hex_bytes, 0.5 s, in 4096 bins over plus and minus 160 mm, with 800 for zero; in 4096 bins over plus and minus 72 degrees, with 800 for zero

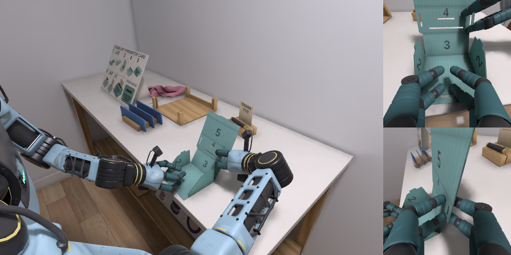R 96 454 560, -40 47 79, 91 29 29, 0, tips 19 -9 126, 19 5 126, -19 6 127, -19 -8 127. L -53 499 524, 72 51 47, 55 0 -84, 9, tips 19 12 131, 19 -12 131, -19 -11 131, -19 12 131. Base. Camera 528, -1 52 86, 100 2 0

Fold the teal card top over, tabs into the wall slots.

7D36917428C8756517FFF8027CC81E80086E84680087D85480078584D7FE8007E58038F2809EB18008008008008008008007F27F8800800800800800800
